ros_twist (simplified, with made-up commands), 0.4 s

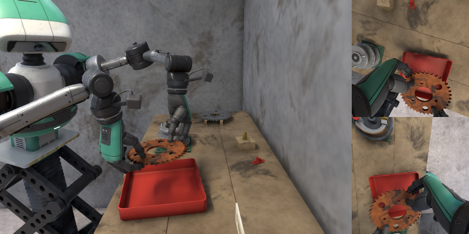R 519 -174 959, 27 69 -67, -24 -63 -74, 6, tips 15 39 123, 24 61 125, 6 59 126, -10 43 56, -22 41 51. L 565 -56 961, -27 -69 -67, -25 -62 74, 6, tips 16 -43 123, 24 -64 125, 7 -64 125, -10 -43 56, -22 -42 51. Base. Camera 786 -669 1249, -30 90 -32, 95 29 -7

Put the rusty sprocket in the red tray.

right_twist: {linear: {x: 0.000, y: 0.000, z: 0.000}, angular: {x: 0.01, y: 0.00, z: -0.02}}
right_gripper: {position: 0.000}
right_thumb: {thumb_x: 0.000, thumb_y: 0.000, thumb_z: 0.000}
right_index: {index_x: 0.000, index_y: 0.000, index_z: 0.000}
right_middle: {middle_x: 0.000, middle_y: 0.000, middle_z: 0.000}
right_ring: {ring_x: 0.000, ring_y: 0.000, ring_z: 0.000}
right_little: {little_x: 0.000, little_y: 0.000, little_z: 0.000}
left_twist: {linear: {x: 0.000, y: 0.000, z: 0.000}, angular: {x: 0.00, y: 0.00, z: 0.00}}
left_gripper: {position: 0.000}
left_thumb: {thumb_x: 0.000, thumb_y: 0.000, thumb_z: 0.000}
left_index: {index_x: 0.000, index_y: 0.000, index_z: 0.000}
left_middle: {middle_x: 0.000, middle_y: 0.000, middle_z: 0.000}
left_ring: {ring_x: 0.000, ring_y: 0.000, ring_z: 0.000}
left_little: {little_x: 0.000, little_y: 0.000, little_z: 0.000}
cmd_vel: {linear: {x: 0.013, y: 0.023}, angular: {z: -0.110}}
